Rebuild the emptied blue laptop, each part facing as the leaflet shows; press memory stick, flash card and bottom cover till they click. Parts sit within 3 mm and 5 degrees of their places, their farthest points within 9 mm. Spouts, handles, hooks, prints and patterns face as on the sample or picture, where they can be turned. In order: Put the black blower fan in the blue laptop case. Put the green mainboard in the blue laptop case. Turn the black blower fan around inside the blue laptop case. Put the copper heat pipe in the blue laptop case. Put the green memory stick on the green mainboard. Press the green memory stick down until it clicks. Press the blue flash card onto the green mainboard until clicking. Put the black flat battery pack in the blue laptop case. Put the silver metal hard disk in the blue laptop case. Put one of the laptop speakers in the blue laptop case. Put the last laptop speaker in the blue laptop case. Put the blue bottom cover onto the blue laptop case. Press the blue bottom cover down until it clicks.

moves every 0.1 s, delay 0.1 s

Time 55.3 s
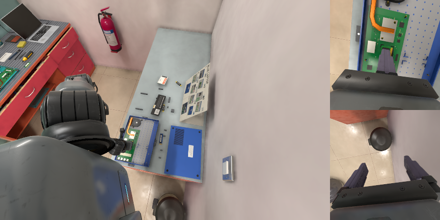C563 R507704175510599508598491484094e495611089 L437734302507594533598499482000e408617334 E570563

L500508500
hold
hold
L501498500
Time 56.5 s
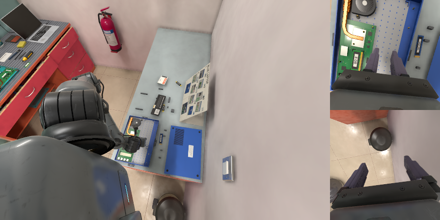C563 R507704174510599508598491484094e495611089 L465725307506592538599500486032e415621335 E570563

L553501508502497500500
L549507507502497500500
L541513506502498500500
L525518504
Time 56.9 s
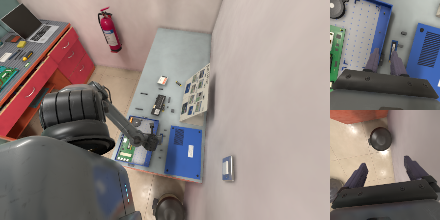C563 R507704175510599508598491484094e495611089 L485726311504591541600500490032e419629329 E570563

L510518502
L501512500
hold
hold
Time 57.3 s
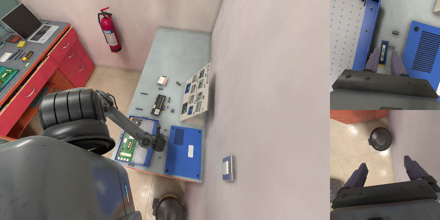C563 R507704175510599508598491484094e495611089 L491733312503591542600501491032e423635324 E570563

hold
L499507501501499499500
L498513501
L499514500
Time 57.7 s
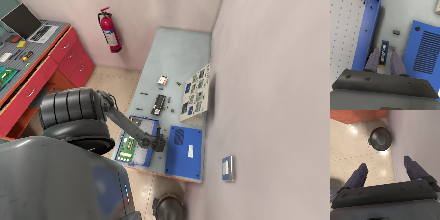C563 R507704175510599508598491484094e495611089 L491735312504590542600500492032e424635324 E570563

L499512499
L500507500
hold
hold
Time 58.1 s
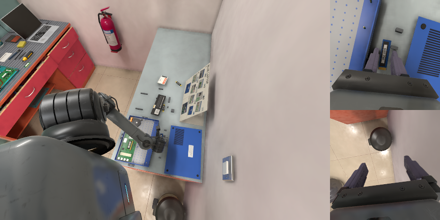C563 R507704174510599508598491484094e495611089 L491739312504590542600500492032e425637322 E570563

L500500500500500500468
hold
hold
hold
hold
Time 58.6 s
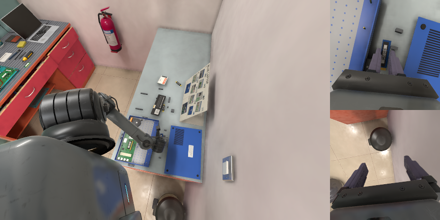C563 R507704175510599508598491484094e495611089 L491739312504590543600500492021e425637322 E570563

hold
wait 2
L500492500
L499483499500499500500
L495472498500496500500
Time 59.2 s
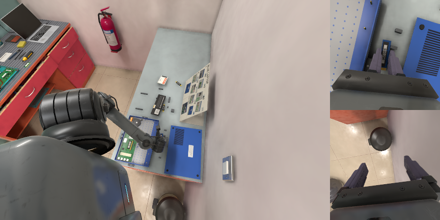C563 R507704174510599508598491484094e495611089 L491737312503591542600500492020e425636323 E570563

L489467496500493500500
L481475493500488500500
L476487490500483500500
L473495488500481500500
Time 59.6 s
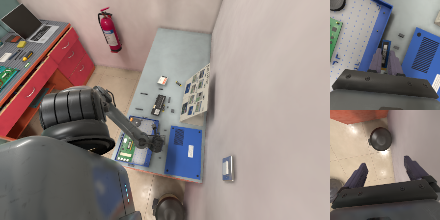C563 R507704175510599508598491484094e495611088 L483725308496591542599499510020e421631327 E570563

L473499489500482500500
L474500489500482501500
L473500488500482501500
L474500488500482500500
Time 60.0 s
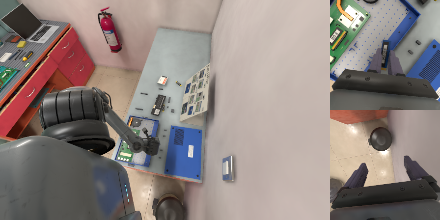C563 R507704174510599508598491484094e495611089 L472724303485591539593500537020e417632325 E570563

L474501488500482500500
L474501488500482500500
L474500488501482500500e490503489
L474500488501482500500
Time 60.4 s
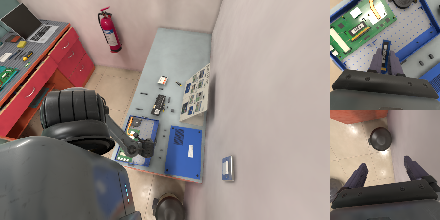C563 R507704175510599508598491484094e495611089 L460725298475591534579499561020e412632320 E570563

L474500488500482500500
L474500488500482501500
L474501487500482500500
L475501487500482500500
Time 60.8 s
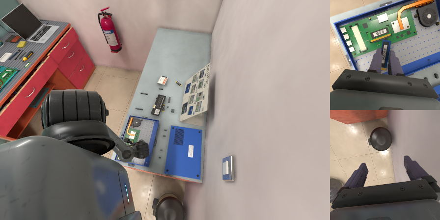C563 R507704175510599508598491484094e495611089 L450725293467591526562500579020e406632314 E570563

L474500487500482500500
L475500487500482500500
L476501487500482500500
L477505487500483500500
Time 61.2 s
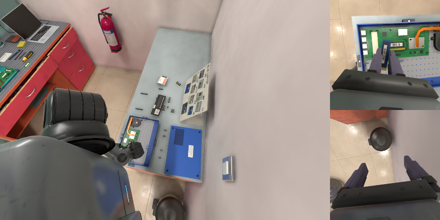C563 R507704175510599508598491484094e495611089 L439725287461591516537500593020e395630300 E570563

L478510489500484500500
L484515493501490500500
L493516497501496500500
L500510500
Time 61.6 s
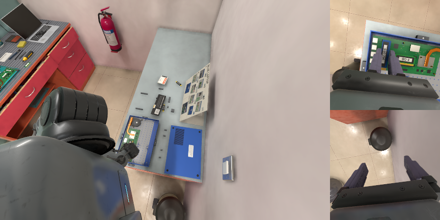C563 R507704174510599508598491484094e495611089 L431730283459591508519500598020e388627276 E570563

L501503500
hold
L500500500
L500501500
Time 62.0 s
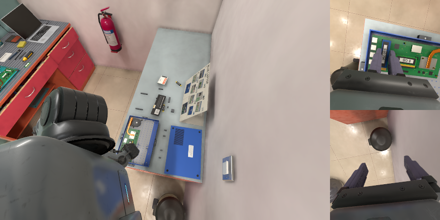C563 R507704175510599508598491484094e495611089 L431732283459591508518499598020e389628273 E570563

L500504500
L500508500
L500508500e505503485
L500507500e504503486
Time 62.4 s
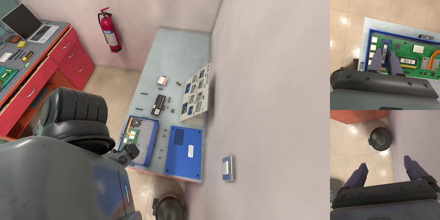C563 R507704175510599508598491484094e495611089 L431734283459591508518500598020e390629269 E570563

L500507499e503502493
L500509499e503502493
Le502502492
hold
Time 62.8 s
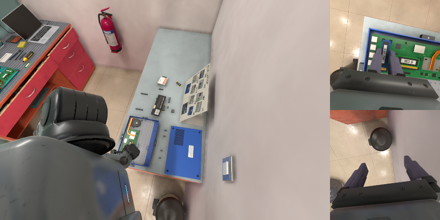C562 R507704175510599508598491484094e495611089 L431735283458591508518500598020e391629268 E570563

hold
hold
L501505499
L501502499499500500510
L501501499499500500507
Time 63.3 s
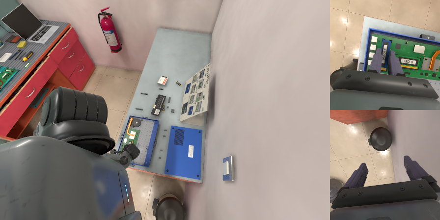C563 R507704175510599508598491484094e495611089 L431734283458591508518500598020e391629268 E570563

hold
hold
hold
hold
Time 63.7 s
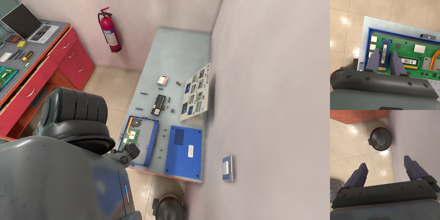C563 R507703175510599508598491484094e495611089 L431735283458591507518500598027e391629268 E570563

hold
hold
L500490502
L502481504501502499540
L507476515501507499540
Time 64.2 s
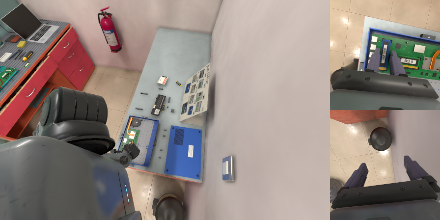C563 R507703174510599508598491484094e495610089 L431732283459591508519500598027e389628273 E570563

L512476526500512500540
L518484534500516501540
L520494537500518501536
L521500538499518500500
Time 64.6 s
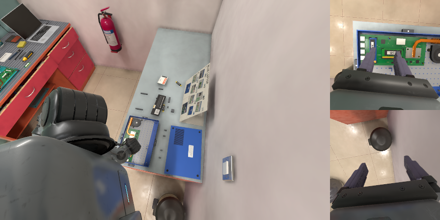C562 R507704175510599508598491484094e495611088 L437724295461591517538499593062e390627294 E570563

L520501538499518500500
L520501538500519500500
L521500540501519499500
L521500539500518499500
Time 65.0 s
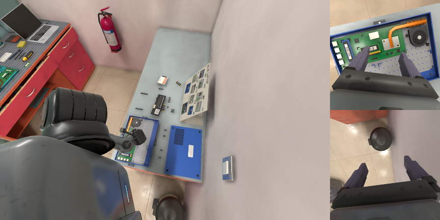C563 R507704175510599508598491484094e495611089 L446724312467591526562500578076e392628296 E570563

L521500537500519500500
L521500537500519500500
L521500539500518500500
L521500538500518499500
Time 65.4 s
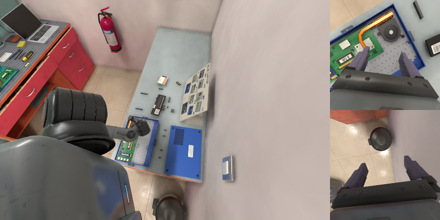C563 R507704175510599508598491484094e495611089 L454724327475591533580500560076e393630295 E570563

L522500537500519499500
L522500537501519500500e510509497
L522500538501518500500e512509499
L522500537500518499500e512509502
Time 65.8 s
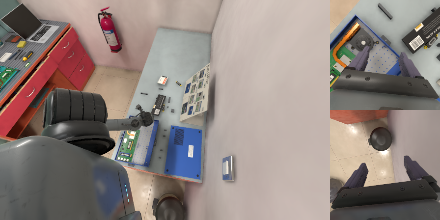C563 R507704175510599508598491484094e495611089 L464724344485591539594500535076e397634293 E570563

L521500537500519499500e513508506
L521500537500519500500
L522500537500518500500
L522500537500518499500
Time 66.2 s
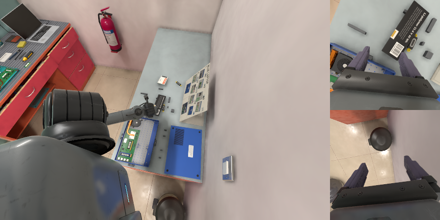C563 R507704174510599508598491484094e495611089 L473724360497591542600500507076e403637296 E570563

L521500537500518499500
L520504535500518500500
L519509531500516500500
L512515519500510500500e516502515
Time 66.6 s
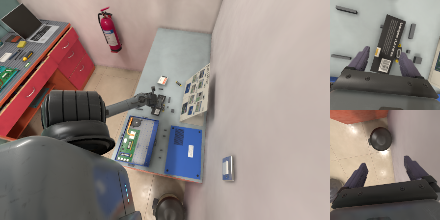C563 R507704175510599508598491484094e495611089 L483726378510591541597500477076e413639309 E570563

L504517507500504500500
L500512500
hold
hold
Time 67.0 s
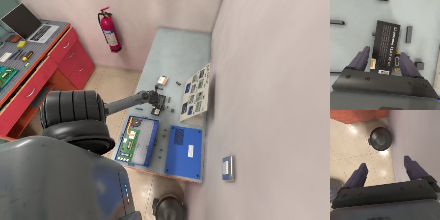C563 R507704174510599508598491484094e495611089 L485731382512591540596500470076e416639311 E570563

hold
L500506499
L500513500501501499500
L500514500
